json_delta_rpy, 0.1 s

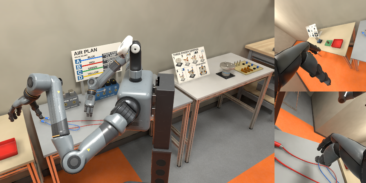R 403 -199 110, 17 12 -98, -10 99 10, 21, tips 17 28 123, 25 65 125, 6 66 125, -13 40 67. L 516 277 443, 0 0 -100, -100 0 0, 96, tips 17 13 122, 29 -106 123, 6 -107 125, -18 -107 121. Base. Camera -78 1034 1075, 10 -85 -52, -99 -11 0

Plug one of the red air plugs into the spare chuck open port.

{"right": {"position": {"x": -20.8, "y": -13.5, "z": -10.6}, "rotation": {"roll": -1.8, "pitch": 2.5, "yaw": 1.6}}}
